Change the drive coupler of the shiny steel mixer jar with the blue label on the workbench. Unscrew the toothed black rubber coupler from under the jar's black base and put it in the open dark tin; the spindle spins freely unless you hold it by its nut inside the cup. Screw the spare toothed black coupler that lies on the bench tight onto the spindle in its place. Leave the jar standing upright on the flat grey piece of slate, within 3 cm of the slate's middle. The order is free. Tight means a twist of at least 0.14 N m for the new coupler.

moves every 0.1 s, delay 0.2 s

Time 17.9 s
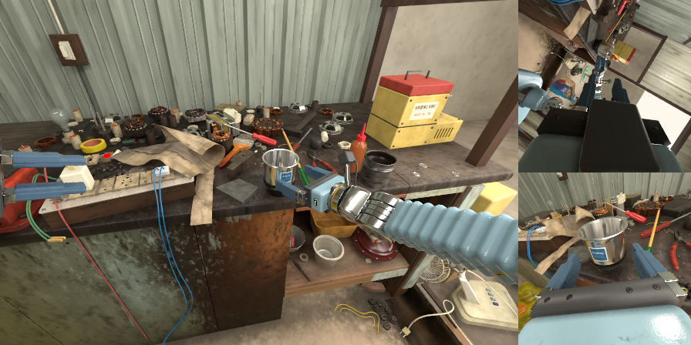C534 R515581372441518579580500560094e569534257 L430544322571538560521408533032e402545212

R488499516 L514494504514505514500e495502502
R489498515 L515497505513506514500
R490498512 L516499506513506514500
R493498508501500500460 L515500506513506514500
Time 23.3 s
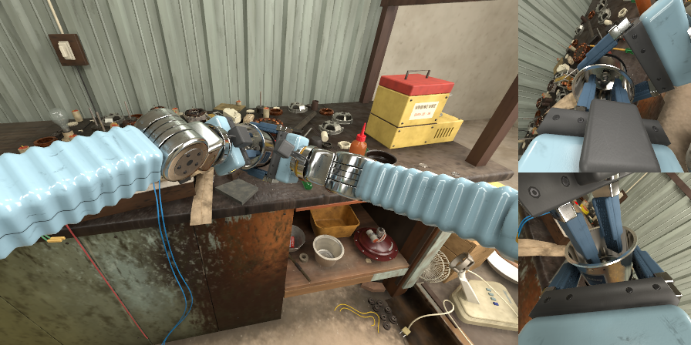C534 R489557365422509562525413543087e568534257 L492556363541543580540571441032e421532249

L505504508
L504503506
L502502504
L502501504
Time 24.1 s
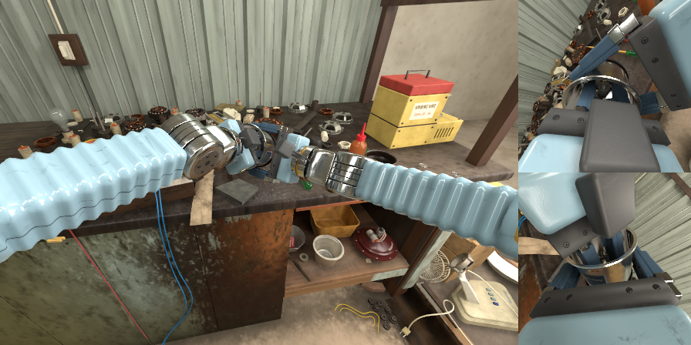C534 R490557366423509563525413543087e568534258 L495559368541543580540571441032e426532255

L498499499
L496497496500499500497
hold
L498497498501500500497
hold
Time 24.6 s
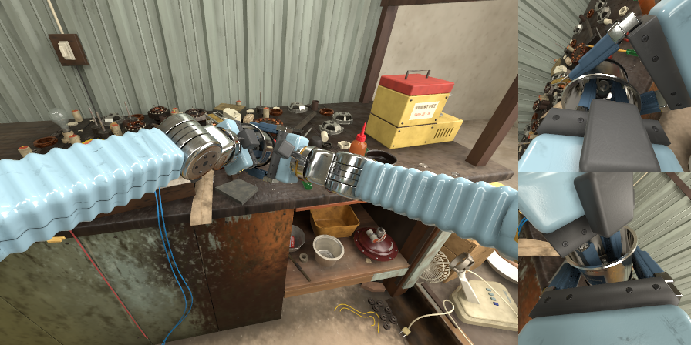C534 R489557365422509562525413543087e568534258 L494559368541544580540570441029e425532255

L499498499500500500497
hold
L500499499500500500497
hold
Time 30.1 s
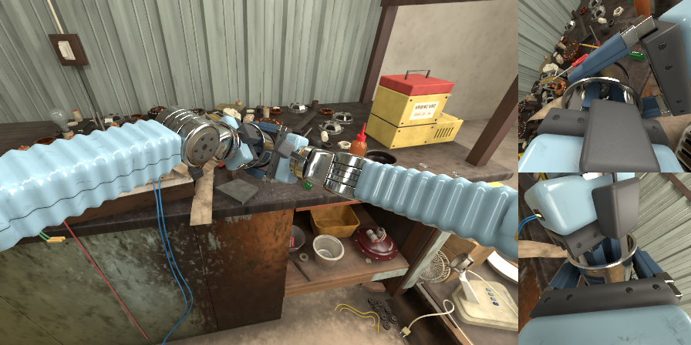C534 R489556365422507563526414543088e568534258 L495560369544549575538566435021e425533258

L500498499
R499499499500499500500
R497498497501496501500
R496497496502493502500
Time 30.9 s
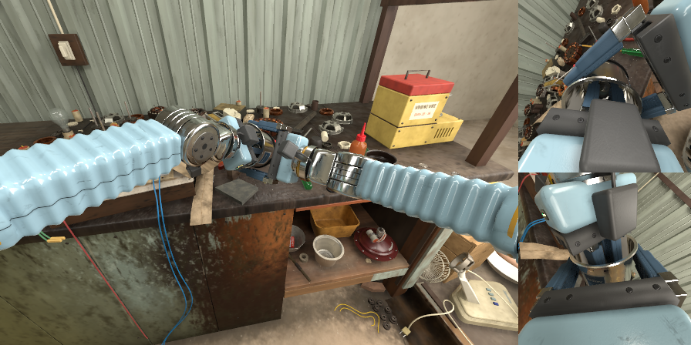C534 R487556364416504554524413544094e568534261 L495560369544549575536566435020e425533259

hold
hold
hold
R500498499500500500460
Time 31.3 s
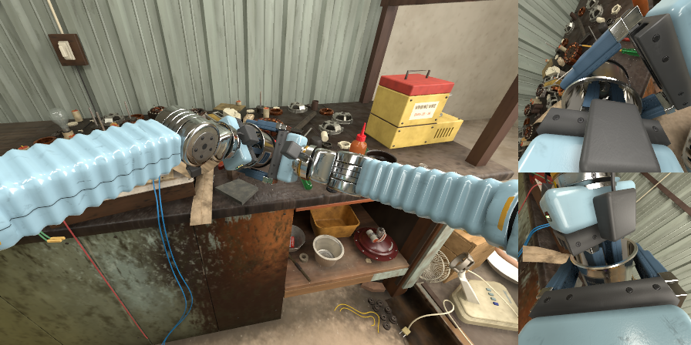C534 R487555363414503552524413544094e568534261 L495560369544549575537566435020e425533259

R500498499500500500460
R500499499500500500460
R500499499500500500490
R500499499500500500490
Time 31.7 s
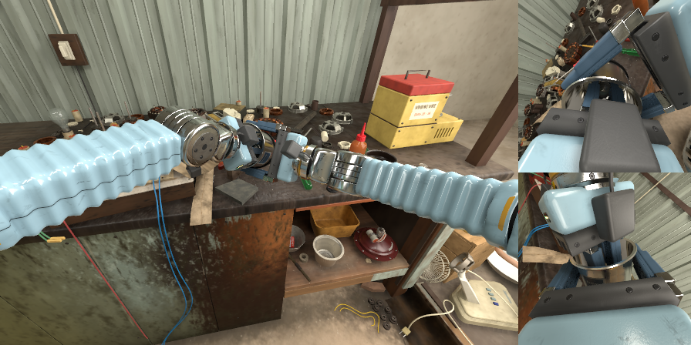C534 R487555363414503552524413544089e568534262 L495560369544549575537566435020e425533259

R500499498501500500490
hold
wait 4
L499497499502498500507
L500496499505497499500
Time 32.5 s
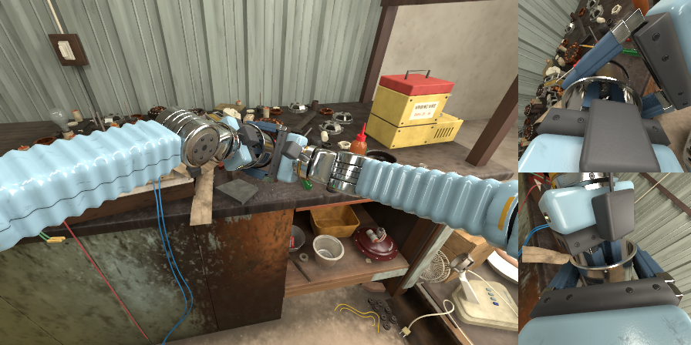C534 R487555363414502552524413543089e568534261 L495560369544549575537567435020e425533258

R500499499 L500496499510494498500
L500496498512493498500e510496485
L501497499509495498500
L503498501
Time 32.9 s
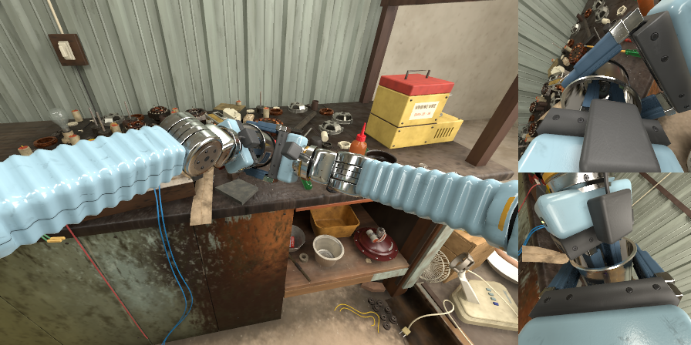C534 R487555363414502552524413543088e568534261 L495560369540541582542572444021e427532255

L503500505
L503501507
L504502508
L504502508
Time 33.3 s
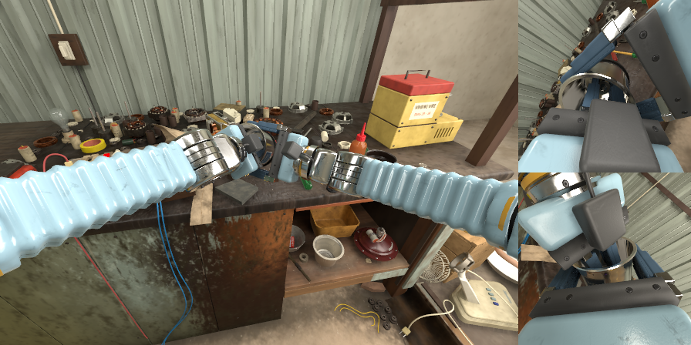C534 R488556364415503553524413543088e568534262 L496560370538536585544574449021e429532254

L503502507
hold
hold
L501502506498501501490
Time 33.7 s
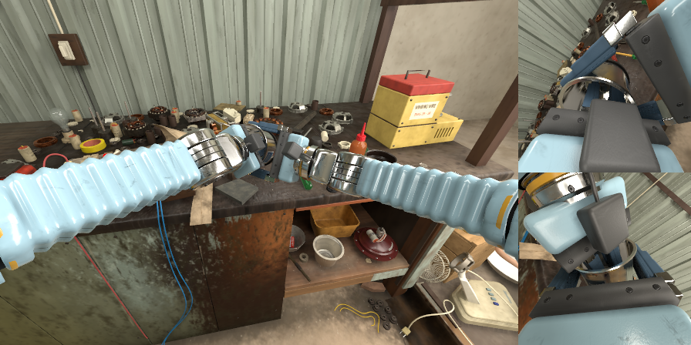C534 R488556365415503553524413543088e568534262 L497560371538536585544574449021e430532255

L502503506495503501500
L502504507494504501500
L503505507494505501500
L504506506493505501500
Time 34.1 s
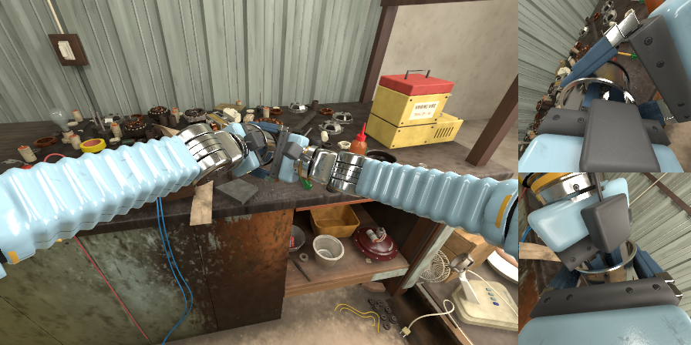C534 R488556365415503553524413543088e568534262 L497561372540540582542572444020e428532258

L504505506493505501500
L504505506
R494495490502497499500 L503505506497502502500
L503504505498501502500
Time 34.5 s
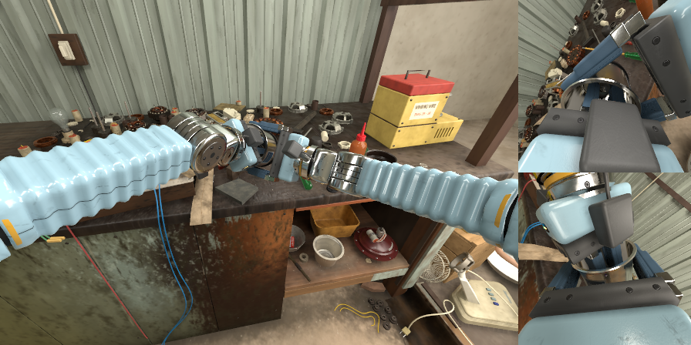C534 R488556366416502554526414544088e568534262 L498561372545546576538567437021e427533261

L502504506
hold
hold
L502505505496502502500
L503506505493504503500
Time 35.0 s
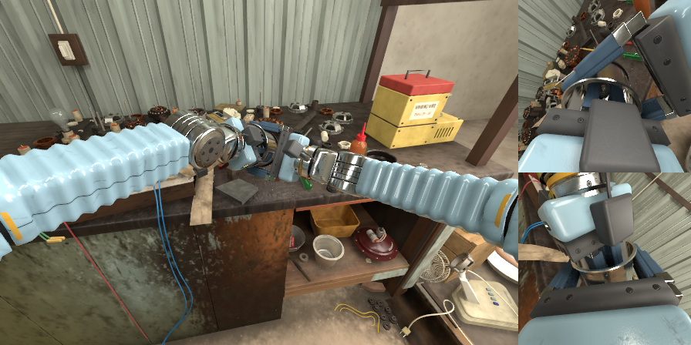C534 R488556366416502554526414544088e568534262 L498561372546546576538567436021e426533261

L503507505492505503500
L503507505492505503500
L503506505
hold
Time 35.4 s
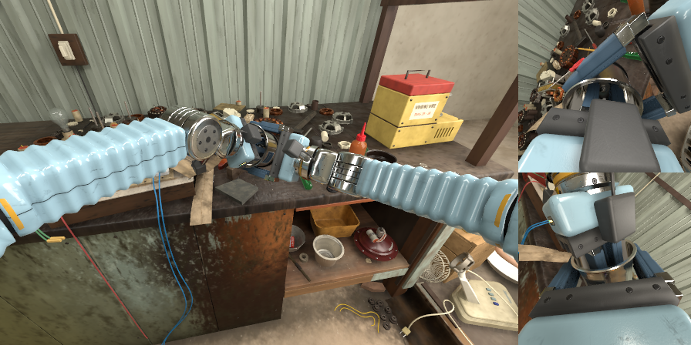C534 R489556366416502554527415545088e568534262 L498562372549551571535563431021e426534263

hold
hold
L500502503502497500507
L498498500506494498500
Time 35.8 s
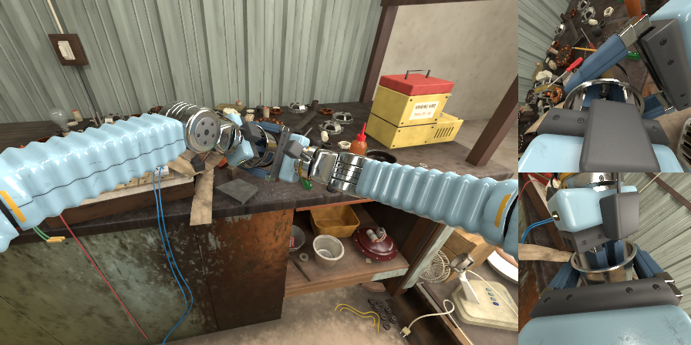C534 R489556366416502554526414545088e568534262 L498561372550553569533562429021e425534264

L497497499506495498500
L497498499
L497500501
L497501501
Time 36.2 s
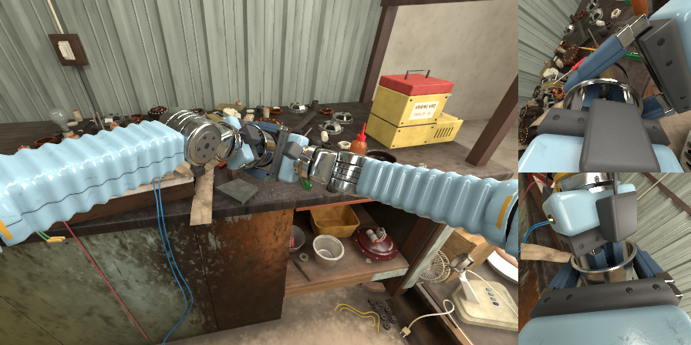C534 R488556364415503552524413543088e568534262 L497561371546548575538565434021e425533260

L498502502500500500500
L499502502499500500500
L500502503
L502502504498501501500
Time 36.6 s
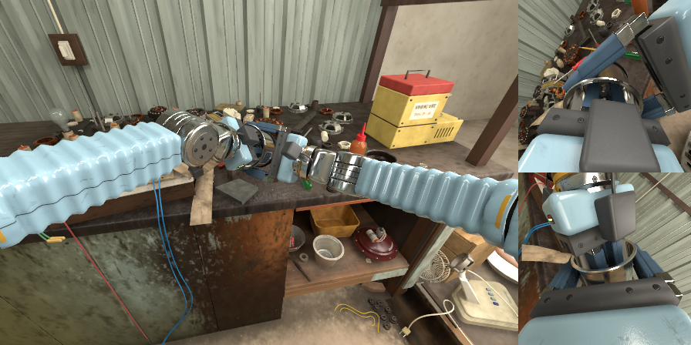C534 R487556364414503552524413544088e568534262 L496561370547548574538565434021e425533260

L503503505
L504504506498501500500
hold
L502503505
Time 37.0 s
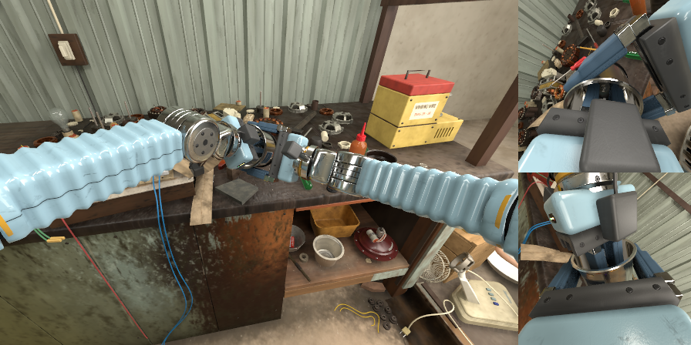C534 R488556365415503553524413544088e568534262 L497561371548549573537564432021e425534261

hold
hold
L499500502502498500515
L497497498504497499506
L497496496504497499500
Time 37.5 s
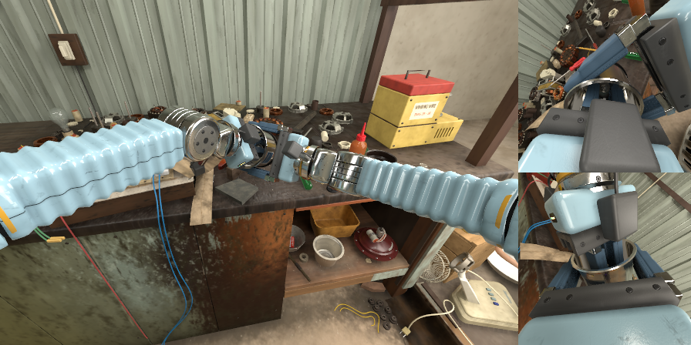C534 R488556365415503552524413544088e568534262 L497561371548549573538564433023e425534261

L497498494503498500497
L496499497503498500500
L496500498503497499500
L498500498502498499497
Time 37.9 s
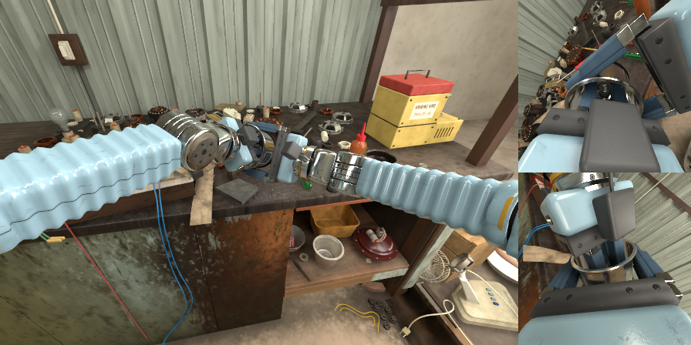C534 R487556363414503552524413544088e568534262 L495560370545544577540567438030e425533258

L499499499501499500500
L498499500502498500500
L499499500504496500497
L499498499506495499500
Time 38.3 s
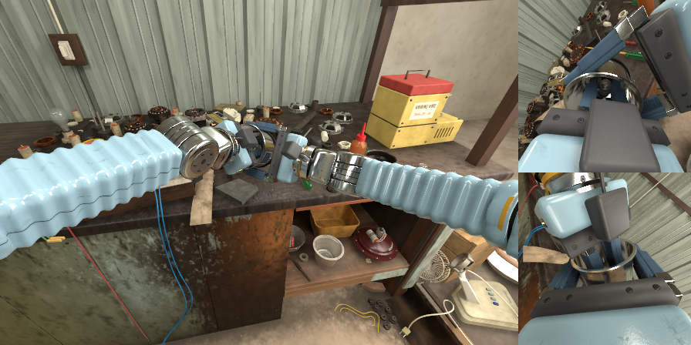C534 R487556363414503552524413544088e568534262 L495560370543542580543569441027e425533256

L499497500507496499497
L501499501
L502500503502499500497
L502501505
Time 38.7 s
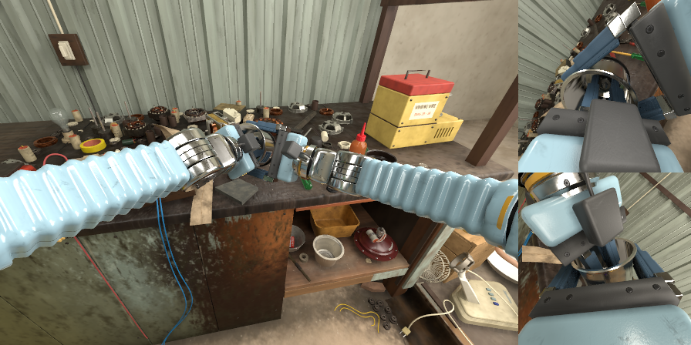C534 R487555364414502552524413543088e568534262 L495560370540535585546572448022e427532254

L503502506500499500497
L503503507
L503503507
hold
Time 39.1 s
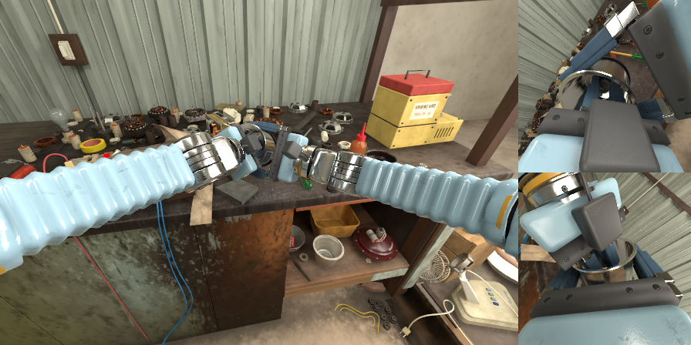C534 R488556364415503552524413543088e568534262 L496561371539535585546572449021e428532255

hold
hold
L501502506498501500490
L502503507495503501490
L502504508493505501490
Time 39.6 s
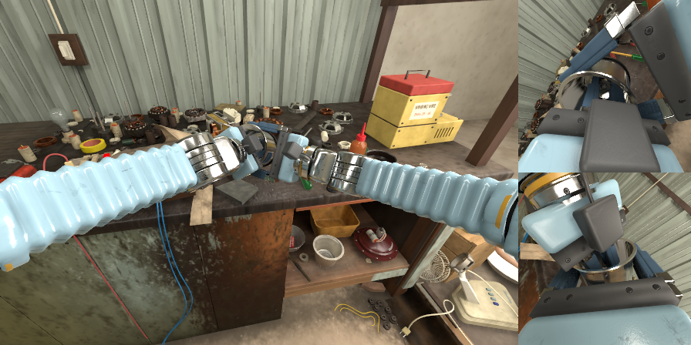C534 R488556365415503553524413543088e568534262 L496561371540536585546572448021e428532256

L503504507493506501500
L503505507493505501500
L503505507493505501500
L503504506495504501500
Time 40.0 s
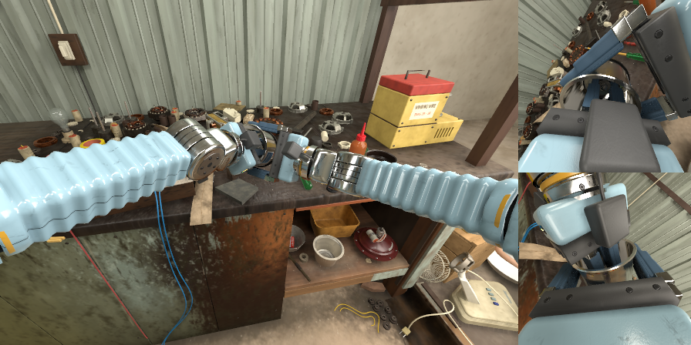C534 R488556365415503553524413543088e568534262 L496562372544543579542568439020e426533259

hold
L502503505499501500500
hold
hold
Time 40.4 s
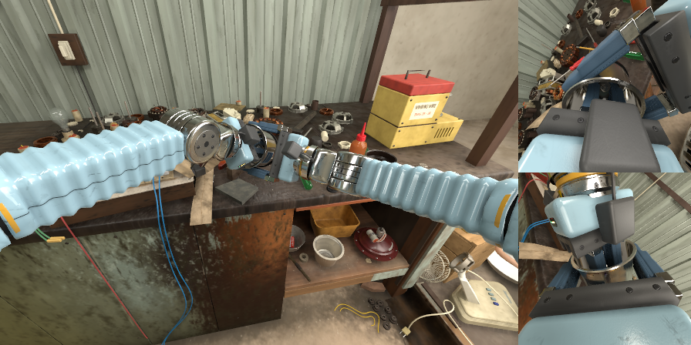C534 R488556365415503553524413543088e568534262 L497562372548549573537563432020e424534263

hold
L502503506497496495500
L502503506493493490500
L502503505492491486500
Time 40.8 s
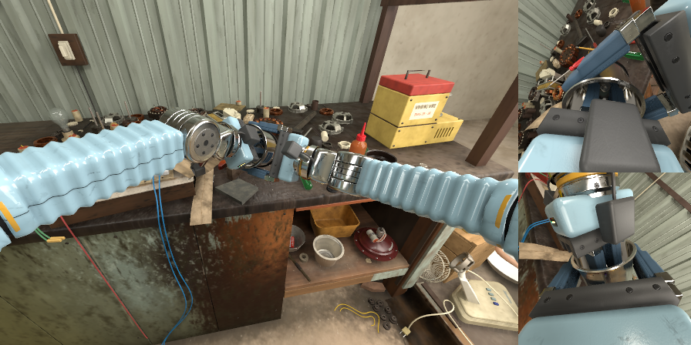C534 R488556365416503553524413544088e568534262 L497562372548549572537563432020e424534263

L502503505492491486500
L502503505494494490500
hold
hold
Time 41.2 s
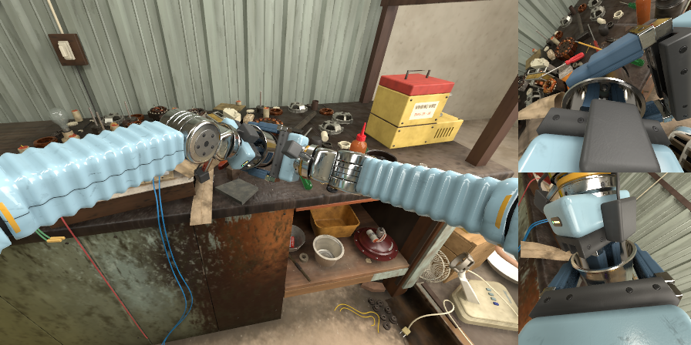C534 R488557365415505553523413544088e568534262 L497562372548549573553550431020e425534262

hold
L502502506496496493500
L502502506493493489500
L502502506494494490500
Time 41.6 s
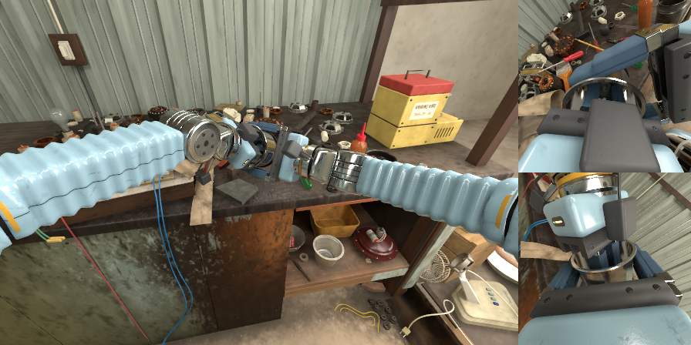C534 R488557365415505553523413544088e568534262 L497562372548549573556547431020e425534262

hold
L502502505
hold
hold
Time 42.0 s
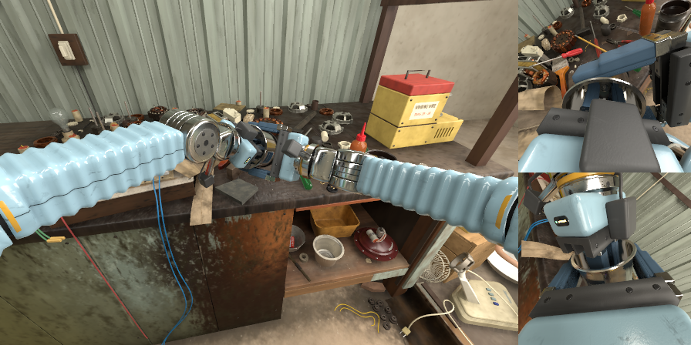C534 R488557365415506552522413545088e568534262 L497562372548549572562539432020e425534262

R495493492 L503503506497496494500
L503503506495495492500
L503502506496495493500
hold
hold
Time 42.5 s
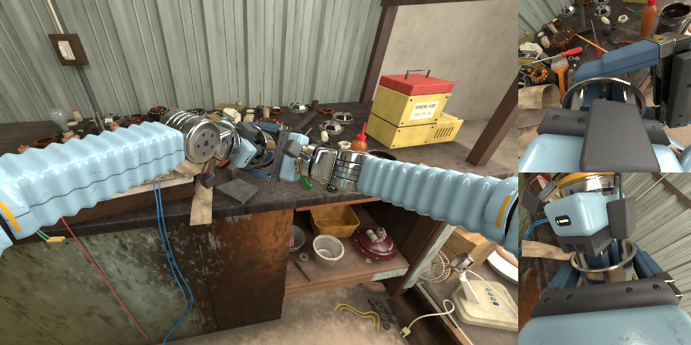C534 R488557365415505553522413544087e568534262 L497562372548549573567533433020e426534262

L503503505499499498500
R494493492501498502490
hold
hold
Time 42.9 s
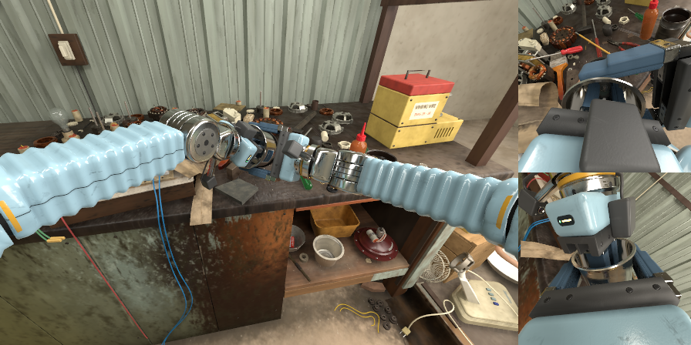C534 R488557365415505553523413544086e568534262 L497562372548549573567533434020e426534262

hold
L501501502500500499500
L500499499
L499497497501500500500
R496495494501499502514 L499496496
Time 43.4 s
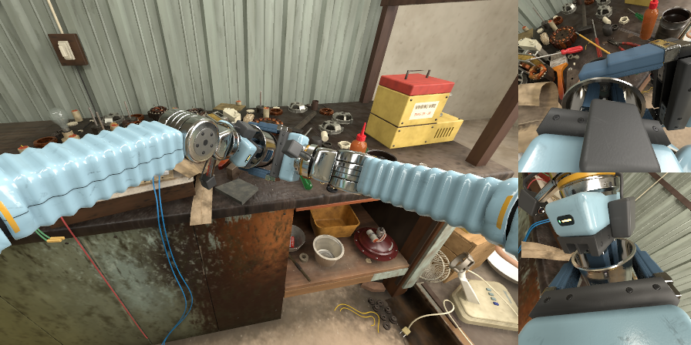C534 R488556364415505552523413544086e568534262 L496562372548549573567533434020e425534261

L499497497
hold
hold
L501498499
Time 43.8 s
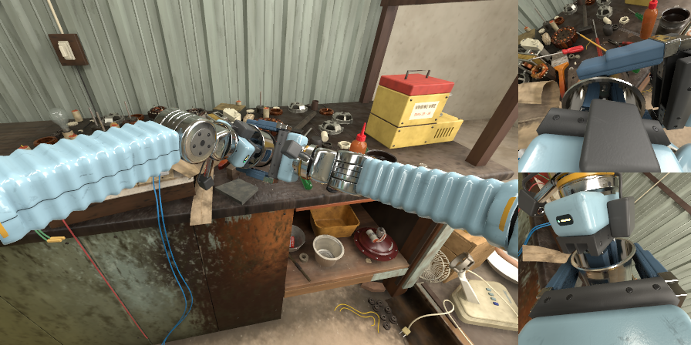C534 R487555364415503552524413544094e568534261 L495561371548549573567533434020e425534260

R499498498
R500498498
R504498495
R510498491
R518497487
R524498483
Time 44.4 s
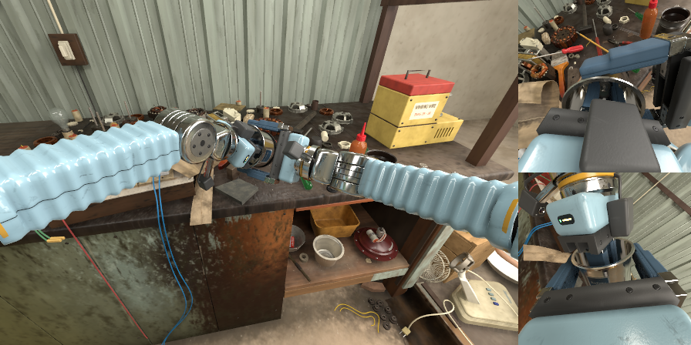C534 R488555363415503552524413544094e568534261 L496561371548549573567533434020e425534260

R528498481500499500500
R527498482
R522499486e496500482
R515499490499500500479
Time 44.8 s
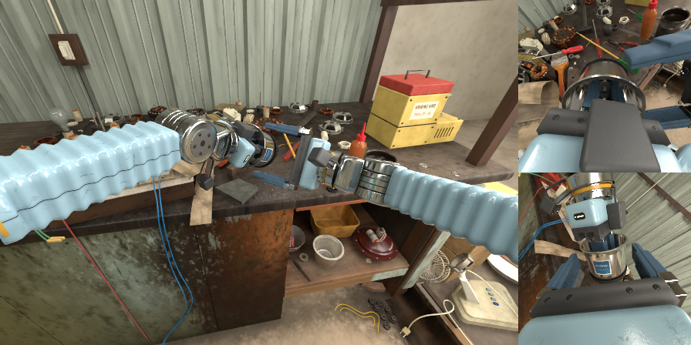C534 R500555355414502552524413543094e569535249 L496561371548549573567533434020e425534261

R509499495497500501500 L498497496501502499500
R505498497495500503460 L497496493501505497500
R506497498491500506473 L494494489502510494500
R508497498488500508466 L491494485503513492500
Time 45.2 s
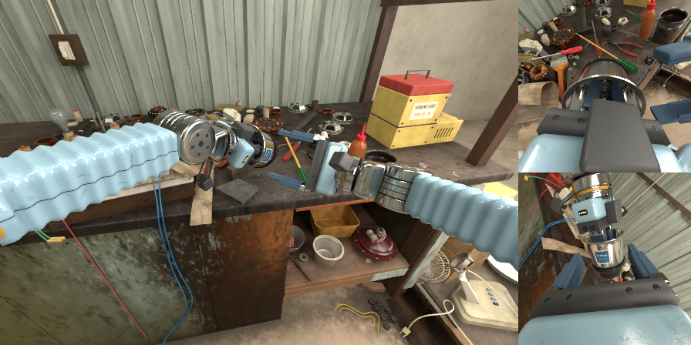C534 R504555353414503552526415546066e567535245 L495561370551547572566532432020e423534260

R509497498485500509500 L489492483503515490500
R509497497484500510482 L489491481503517489500
R510498497484500511500 L489490481504517489500
R510498498484500510500 L490490481505517489500
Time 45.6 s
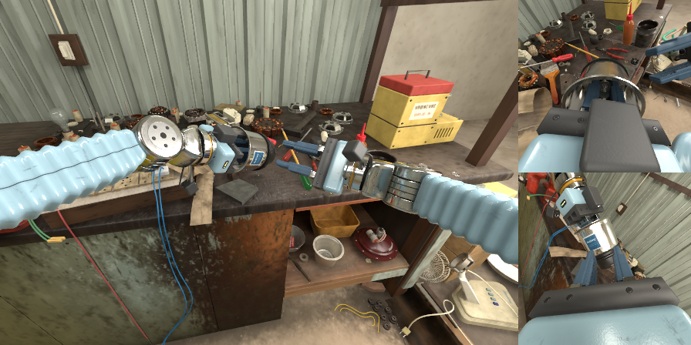C534 R508554352414502551536430562021e567535244 L491559363570537561554527421020e414535256

R510497498484500510500 L490490480505517489500
R510497497484500510500 L489490480504517488500
R510497497484500510500 L488490480504516488500
R510497497485500510500 L488491481504515489500
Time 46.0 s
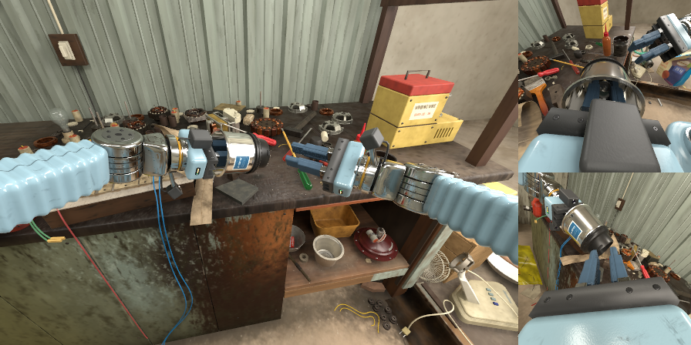C534 R513554351414501551545453576021e567535243 L487556356587522544539525411020e410537254

R506497498490500507500 L493493487503510493500
hold
L500498498
L500498499500501499500
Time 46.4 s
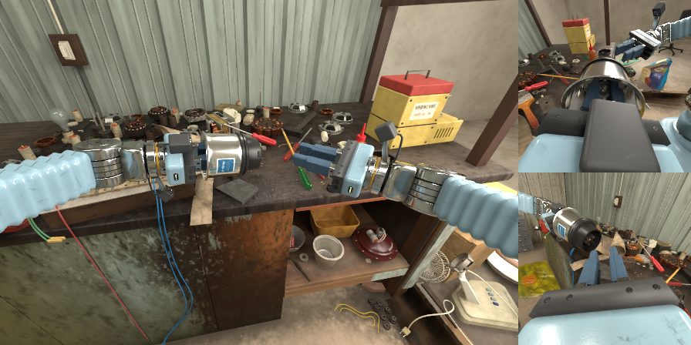C534 R515553351414500551548469582021e567535243 L484554351594511532529525407020e409537255

hold
hold
hold
R504498498494500504500 L496496491502506496500e501500502
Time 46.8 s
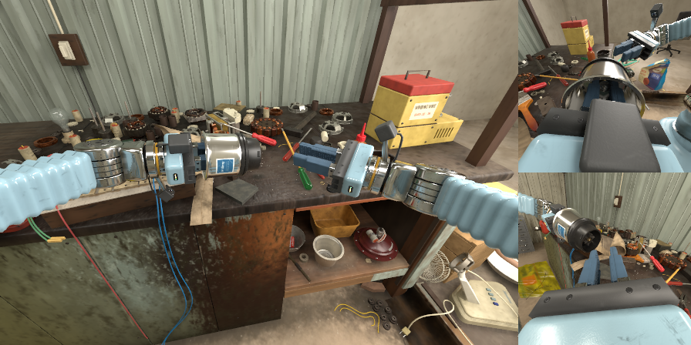C534 R515553351414500551548469582021e567535243 L484554351594511531528525407020e408538256

R509497498487500508500 L492494485503511492500e498502506
R511497497484500510500 L491493486503510492500e495504507
R510497497483499510500 L493494491502507495500
R510497497484499510500 L497496494501504497500
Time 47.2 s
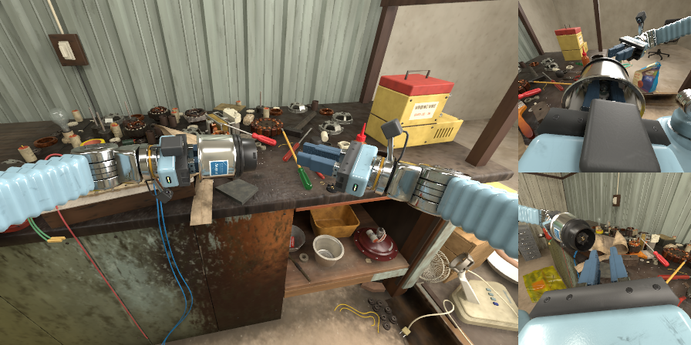C534 R518553351414500551551486585021e567535242 L481553347598503521520525405020e407538257

R510497498483500511500
R510498497483500511500 L499498499
R510497497484499510500
R508497498484499510500
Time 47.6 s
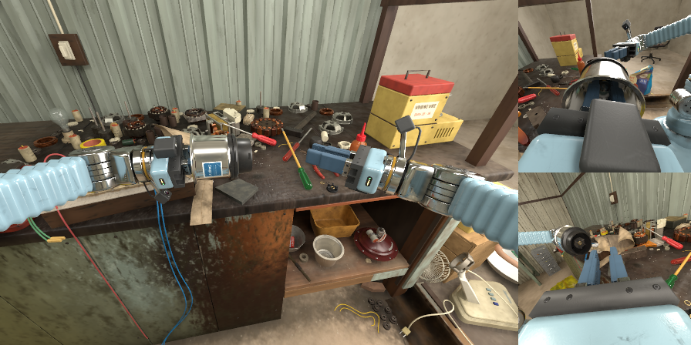C534 R522552350414499551550515585021e567535242 L480552346598500518517526405020e407539258

R504498498484500510500
R499498499484500510500
R495498500484499510500
R491498500483499510500
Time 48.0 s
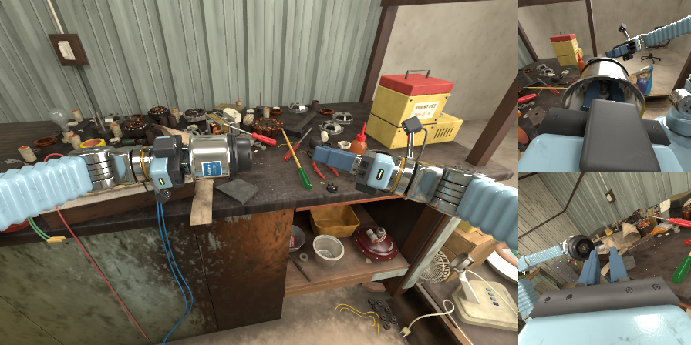C534 R524552349414498551545541579021e566535242 L480552346598500518517526405020e407539258

R490498500484499510500
R489498500484499510500
R489499500484499510500
R489498500483500510500
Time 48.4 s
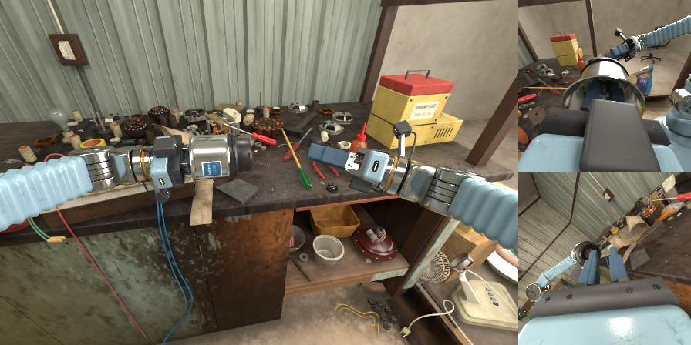C534 R520552350413497550536565567021e567535243 L480552346598500518517526405020e407539258

R490498500483500510500
R490498500484499510500
R490499500484499510500
R490498500484499510500
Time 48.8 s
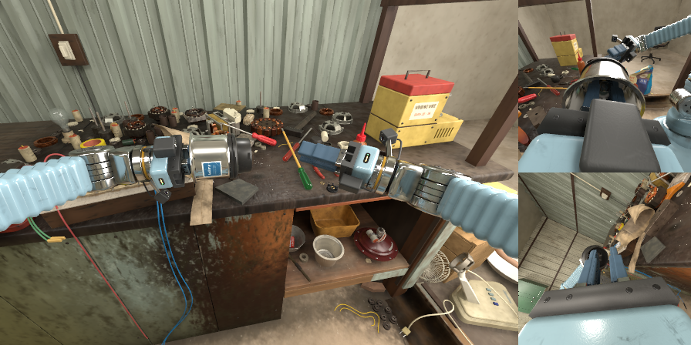C534 R516552350413496550525584549021e567535243 L480552346598500518517526405020e407539258

R489498500484499510500
R489498501484499510500
R488498501484499510500
R483499501486499509500
